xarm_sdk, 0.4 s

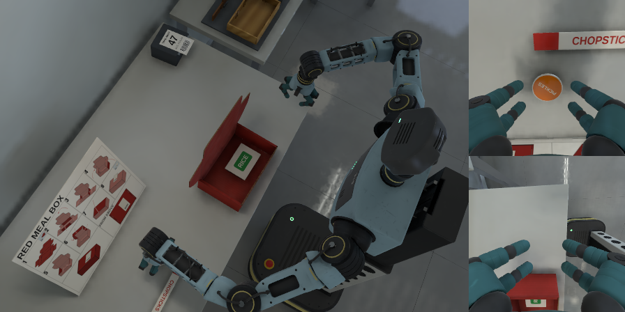R 381 -314 131, 0 0 -100, -100 3 0, 42, tips 19 -30 116, 19 28 116, -19 29 116, -19 -29 116. L 523 411 46, 0 0 -100, 0 100 0, 67, tips 19 42 126, 19 -41 126, -19 -41 126, -19 42 126. Base. Camera 327 604 1594, 9 -38 -92, -87 -47 11
right.set_servo_cartesian([381.0, -313.7, 131.2, 180.0, 0.1, -91.9])
right.set_gripper_position(319)
right.move_thumb(18.6, -29.9, 115.7)
right.move_index(18.6, 28.3, 116.3)
right.move_middle(-18.6, 28.7, 116.2)
right.move_ring(-18.6, -28.6, 116.3)
left.set_servo_cartesian([523.0, 411.5, 45.7, 179.9, 0.1, -179.8])
left.set_gripper_position(508)
left.move_thumb(18.6, 41.6, 125.9)
left.move_index(18.6, -41.4, 126.3)
left.move_middle(-18.6, -41.3, 126.0)
left.move_ring(-18.6, 41.7, 126.3)
base.move(0.0, 0.0, 0.0)

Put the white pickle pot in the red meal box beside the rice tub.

right.set_servo_cartesian([381.2, -313.7, 131.1, 179.9, 0.1, -92.0])
right.set_gripper_position(365)
right.move_thumb(18.6, -31.7, 115.5)
right.move_index(18.6, 32.6, 115.5)
right.move_middle(-18.6, 32.1, 115.4)
right.move_ring(-18.6, -32.0, 115.9)
left.set_servo_cartesian([520.7, 411.8, 16.1, 179.9, 0.1, -179.8])
left.set_gripper_position(452)
left.move_thumb(18.6, 37.1, 125.4)
left.move_index(18.6, -34.9, 125.8)
left.move_middle(-18.6, -34.8, 125.5)
left.move_ring(-18.6, 35.2, 125.8)
base.move(0.1, 0.0, 0.0)
